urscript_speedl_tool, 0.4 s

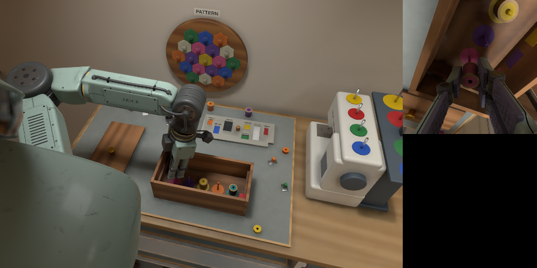R -78 707 481, -20 98 -6, 29 0 -96, 22. Base. Camera 788, 0 76 65, 100 0 0

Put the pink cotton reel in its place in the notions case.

speedl(in_tool([0.000, -0.001, 0.005, 0.00, 0.00, 0.00]), a=5)
rq_move(227)
set_base([0.000, 0.000, 0.000])
